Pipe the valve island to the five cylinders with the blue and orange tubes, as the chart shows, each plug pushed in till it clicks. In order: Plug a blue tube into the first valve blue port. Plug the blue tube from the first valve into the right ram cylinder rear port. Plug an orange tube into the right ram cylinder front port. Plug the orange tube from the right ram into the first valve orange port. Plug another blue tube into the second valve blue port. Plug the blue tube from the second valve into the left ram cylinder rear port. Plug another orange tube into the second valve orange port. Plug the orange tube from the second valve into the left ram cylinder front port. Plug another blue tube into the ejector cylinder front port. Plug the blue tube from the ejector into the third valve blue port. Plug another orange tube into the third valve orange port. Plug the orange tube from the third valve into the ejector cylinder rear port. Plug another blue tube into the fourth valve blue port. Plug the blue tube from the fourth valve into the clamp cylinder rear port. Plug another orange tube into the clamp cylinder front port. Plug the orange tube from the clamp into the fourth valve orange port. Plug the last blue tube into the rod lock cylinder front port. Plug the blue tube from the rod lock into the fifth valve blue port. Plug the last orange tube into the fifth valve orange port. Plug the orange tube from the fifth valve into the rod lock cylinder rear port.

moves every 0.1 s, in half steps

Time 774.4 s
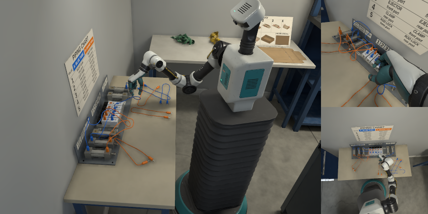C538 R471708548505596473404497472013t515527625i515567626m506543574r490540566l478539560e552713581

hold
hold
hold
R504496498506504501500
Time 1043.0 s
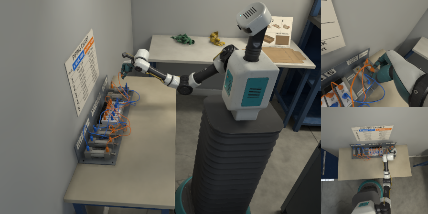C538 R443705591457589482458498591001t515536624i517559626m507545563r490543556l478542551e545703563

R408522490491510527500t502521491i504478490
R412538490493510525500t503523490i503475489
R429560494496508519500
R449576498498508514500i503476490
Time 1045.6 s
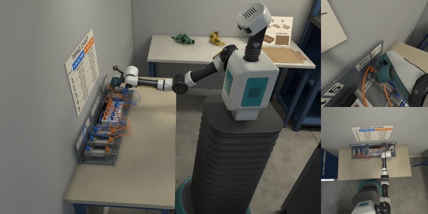C538 R423730590443578474466506594002t513535625i516558626m507545562r490543556l478542551e537696556

R502508498
R502508498
R502506498
R504506498t502514496i502487496
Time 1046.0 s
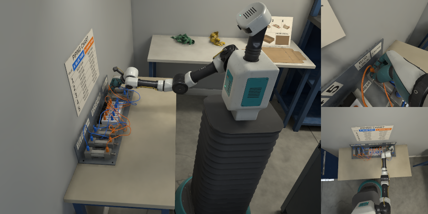C538 R423732590443578474466506594002t514535625i516558626m507545562r490543556l478542551e537696556

R504510498t502512496i502488496
R504510496t502515495i502485495
R502494498t502517494i503483494
Rt502518494i503482493
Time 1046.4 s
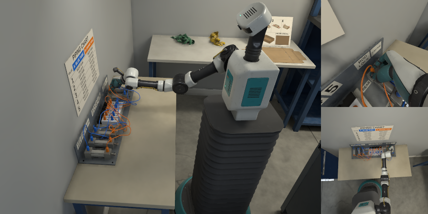C538 R423733590443578474466506594002t514535624i516559626m507545562r490543556l478542551e537696556

hold
hold
hold
hold
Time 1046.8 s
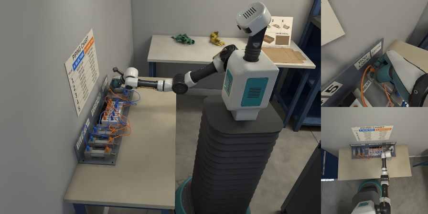C538 R423733590443578474466506594002t514535624i516558626m507545562r490543556l478542551e537696556

R504500498t504523491i505477490
R504506498t506534483i507466482m500500501l500500501
R506512495498500500500t506538481i508463479
R505518493t505531485i507469484m500501500
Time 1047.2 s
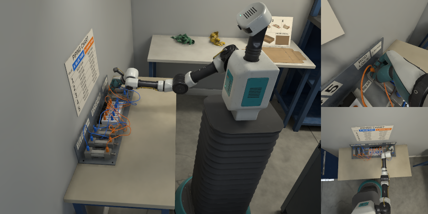C538 R423733590443578474466506594000t514536624i516558626m507545563r490543556l478542551e537696556

R505522493t505535483i507465481
R505526493t506539479i508462477m500500499l500500499
R505526493t507542476i509458474m500499500
Ri509458473
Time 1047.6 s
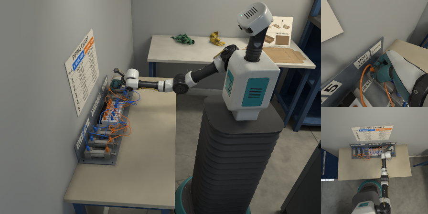C538 R423734590442577474466505594000t515537624i516558626m507545563r490543556l478542551e537696556

hold
hold
R505526493
R505530491
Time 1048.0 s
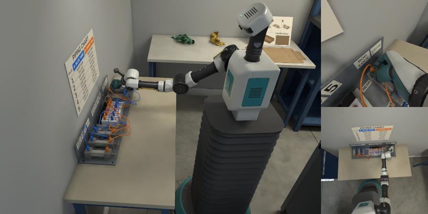C538 R423734590442577474465505594000t515537624i516559626m507545563r490543556l478542550e537696556

hold
hold
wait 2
R504508496500500498500
R504494498500500500500t506540478i509458474
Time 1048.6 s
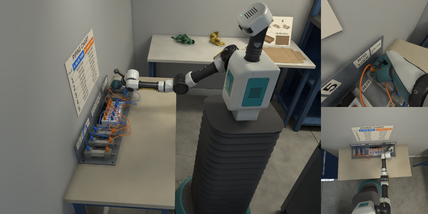C538 R423735590442577474466505594000t514538624i516559626m507545563r490543556l478542550e537697556

R504492500t504530485i506467482m500500502r500499502l501499501
Rt503509496i502488495m500499504r500499503l501499503
Rt501494500i499504499m500499509r500498508l501498507
Rt502492501i499506500m500499506r500498507l500499505
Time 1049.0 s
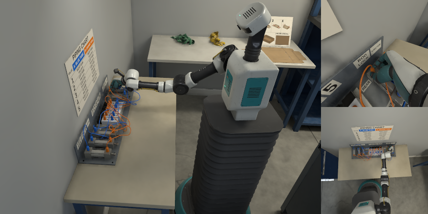C538 R423735590442577474466505594002t514535624i516560625m507544567r490542560l479540554e538698556

Rt501492501i498506500m499500505
Rt500496500i499504500m499500505r500500502l500500502
Ri500501500m499501505r500500502
Rt500501500m500501505
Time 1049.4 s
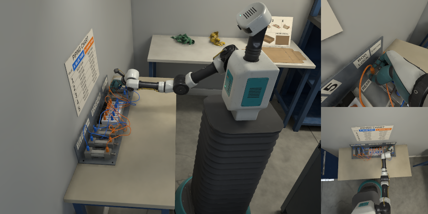C538 R423734590442577474466505594011t515528624i515566625m506543574r490540565l478540558e538698556

Rl501500501
hold
hold
R506480499
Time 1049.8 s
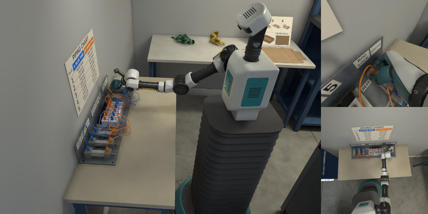C538 R423734590442577474466505594011t515529624i515565625m506544577r490540566l479540559e538698556

R510462501m500500499
R521432506
R531408507m500500499
R551394504m500500498
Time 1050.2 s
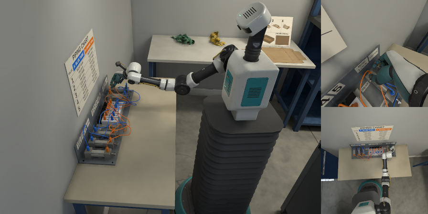C538 R428720591441577474466505594011t515529625i515565625m506544576r490540566l479540559e541700559

R572400500
R600430493
R621462487t500494500i500506500
R633486483t500482500i500518500
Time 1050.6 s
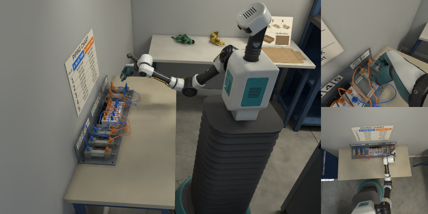C538 R448709590441577475466505594016t515525625i515569625m506544575r490540566l479540559e553708566

R629492484
R617496483
R597498485
R569498488
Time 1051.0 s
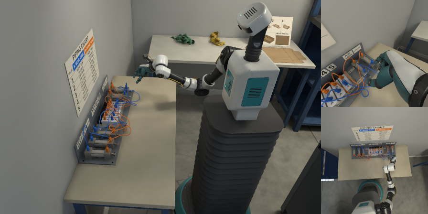C538 R469708588441577475466505594037t515511625i515583625m506544575r490540566l479540559e573714576

R543498491
R519500494
hold
hold
